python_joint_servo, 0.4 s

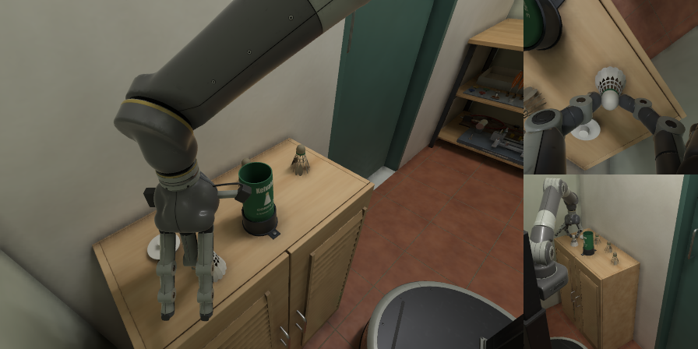R joints -30 53 0 71 -18 65 -108, 649 339 84, 0 0 -100, -50 87 0, 22, tips 0 -24 176, 30 124 157, 0 20 178, -30 124 157. Torso joints 763. Camera 375 523 515, 43 -63 -65, -85 -53 -6
arm.servo_j([-0.524, 0.926, -0.002, 1.246, -0.308, 1.135, -1.881])
arm.gripper.move(0.022)
arm.move_thumb(0.000, -0.024, 0.176)
arm.move_index(0.030, 0.124, 0.157)
arm.move_middle(0.000, 0.020, 0.178)
arm.move_ring(-0.030, 0.124, 0.157)
torso.move(0.763)

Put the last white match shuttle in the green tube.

arm.servo_j([-0.523, 0.916, -0.002, 1.248, -0.310, 1.143, -1.884])
arm.gripper.move(0.005)
arm.move_thumb(0.000, -0.015, 0.173)
arm.move_index(0.030, 0.111, 0.168)
arm.move_middle(0.000, 0.006, 0.173)
arm.move_ring(-0.030, 0.111, 0.168)
